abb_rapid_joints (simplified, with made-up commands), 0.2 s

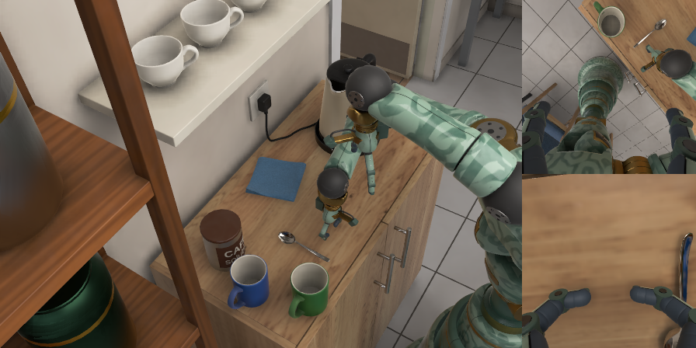R joints 87 65 -97 116 79 -78 10, 358 -226 21, 0 0 -100, 73 68 0, 26, tips 0 -17 84, 0 19 85. L joints 157 -6 -121 56 -23 102 -38, 352 -67 404, 0 0 -100, 0 -100 0, 83, tips 0 50 96, 0 -49 97. Torso joints 312. Camera 586 569 1130, -7 -67 -74, -98 18 -8
T_ROB_R: MoveAbsJ [87.0,64.8,-96.7,115.9,79.4,-78.0,9.6], v10, fine, tool0;
T_ROB_R: g_MoveTo 25.6;
T_ROB_R: Set_thumb [0.0,-17.5,84.4];
T_ROB_R: Set_index [0.0,19.0,84.9];
T_ROB_L: MoveAbsJ [156.6,-6.1,-120.6,56.0,-22.9,102.0,-38.3], v10, fine, tool0;
T_ROB_L: g_MoveTo 83.2;
T_ROB_L: Set_thumb [0.0,49.7,96.4];
T_ROB_L: Set_index [0.0,-49.3,96.7];
Set_torso [312.4];

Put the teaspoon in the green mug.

T_ROB_R: MoveAbsJ [87.0,64.8,-96.7,115.9,79.5,-78.0,9.6], v10, fine, tool0;
T_ROB_R: g_MoveTo 9.7;
T_ROB_R: Set_thumb [0.0,-13.1,82.4];
T_ROB_R: Set_index [0.0,11.9,81.3];
